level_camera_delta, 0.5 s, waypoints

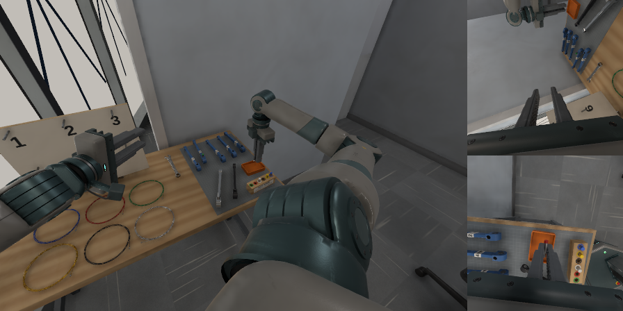R 105 565 675, 0 100 -1, 44 -1 -90, 8. L -256 312 459, 20 21 96, -17 97 -18, 28. Camera 626, 0 63 78, 100 0 0

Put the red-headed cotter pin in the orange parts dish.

R499541498501500500492 L500500500
